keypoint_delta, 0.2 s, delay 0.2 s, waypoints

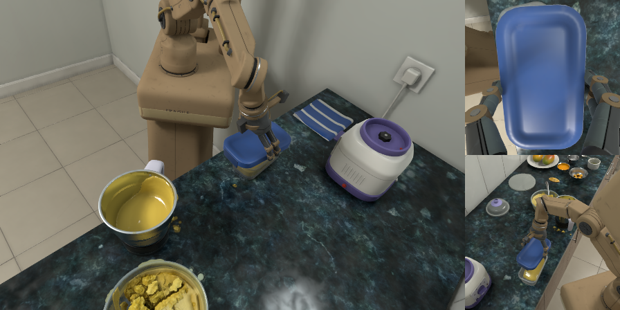R 125 494 491, 27 94 21, 63 0 -78, 91, tips 0 -53 123, 10 53 124, -10 52 123. Camera 614, 9 75 66, 99 -13 0

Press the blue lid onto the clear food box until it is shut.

R522524529491498491492500533t500533500i500473501m500471500
